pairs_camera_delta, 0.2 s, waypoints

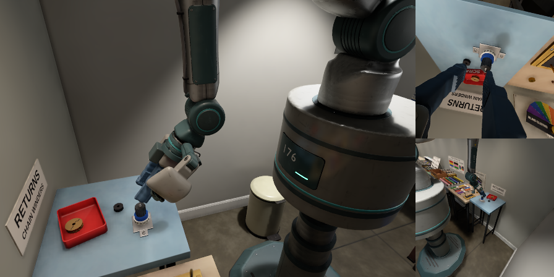R -154 135 579, -59 76 27, 23 47 -85, 37. Base. Camera 496, 3 -87 -49

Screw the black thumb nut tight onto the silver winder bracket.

position x=-22 y=-7 z=+4 rotation rx=+2.1 ry=+5.8 rz=-8.0 | base forward=+0 left=+0 turn_left=+0.0
